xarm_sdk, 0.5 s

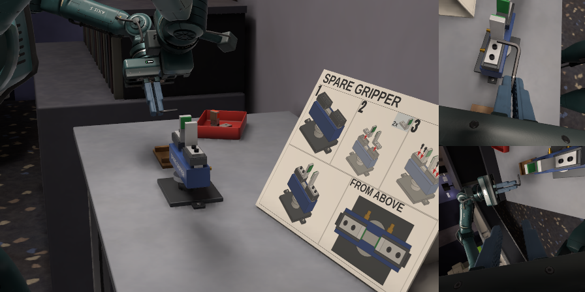R 383 -33 304, 0 86 -50, 0 -50 -86, 30. L 412 204 151, 2 -69 -73, -100 0 -2, 5. Base. Camera 144 -1206 541, 27 91 -31, 96 -28 0
right.set_servo_cartesian([382.7, -32.9, 304.0, -120.3, -0.3, 0.0])
right.set_gripper_position(229)
left.set_servo_cartesian([412.5, 203.9, 151.0, -178.1, -43.4, -91.2])
left.set_gripper_position(37)
base.move(0.0, 0.0, 0.0)

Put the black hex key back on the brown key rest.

right.set_servo_cartesian([382.8, -32.8, 303.6, -120.3, -0.3, -0.1])
left.set_servo_cartesian([437.2, 297.0, 78.8, -177.4, -30.8, -91.1])
left.set_gripper_position(4)
